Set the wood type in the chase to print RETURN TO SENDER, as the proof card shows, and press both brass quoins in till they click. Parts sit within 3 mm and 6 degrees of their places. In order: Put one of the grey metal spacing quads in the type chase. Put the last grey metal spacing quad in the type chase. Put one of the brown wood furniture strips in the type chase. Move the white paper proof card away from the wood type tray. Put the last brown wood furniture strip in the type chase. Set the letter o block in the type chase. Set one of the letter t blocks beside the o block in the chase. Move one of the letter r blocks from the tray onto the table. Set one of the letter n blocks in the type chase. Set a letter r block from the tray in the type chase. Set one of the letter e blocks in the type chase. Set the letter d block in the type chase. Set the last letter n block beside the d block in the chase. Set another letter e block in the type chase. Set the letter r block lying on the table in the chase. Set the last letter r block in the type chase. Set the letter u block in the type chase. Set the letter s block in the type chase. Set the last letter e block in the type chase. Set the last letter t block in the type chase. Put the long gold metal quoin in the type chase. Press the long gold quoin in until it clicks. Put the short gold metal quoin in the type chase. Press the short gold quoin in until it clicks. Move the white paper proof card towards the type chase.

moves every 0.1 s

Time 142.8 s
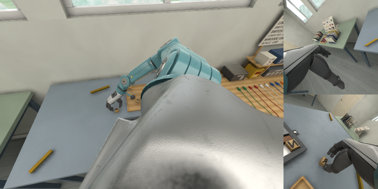C550 R454664358500600500407500464036t515521624i524572626m507572626e527567362 L380579195500600500594500466096t515512623i521394624m504394625e425578136 E430551

R500515499t500504500i500496500m500496500
R500509500t500506500i500494500m500494500
R501504499i500494500m500494500
Rt500505500i500494500m500494499
Rt501500500i500496500m500498499
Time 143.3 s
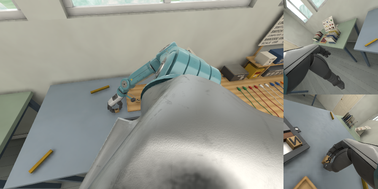C550 R454668357500600500407500464025t515526625i524566626m507566626e526570361 L380579195500600500594500466096t515512623i521394624m504394625e425578136 E430551

Rt501505499i499498499m499497499
Rt501511497i499496498m499495498
Rt501515496i499495498m499494498
Rm500494498
Ri499493499m500493498
